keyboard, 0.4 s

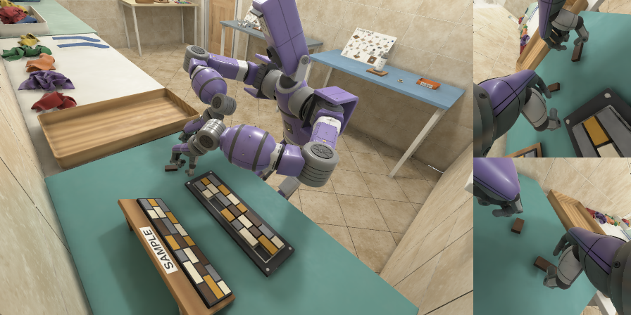R -111 576 732, 0 100 0, -99 0 10, 15, tips 17 26 106, 17 68 107, 7 44 74, -10 40 66. L -128 562 573, -19 96 -21, 68 -3 -73, 14, tips 17 -26 106, 17 -68 108, 6 -43 74, -10 -41 66. Base. Camera 605, 7 64 76, 99 -10 0

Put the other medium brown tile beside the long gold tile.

L> a28 w27 k1 e16 j3
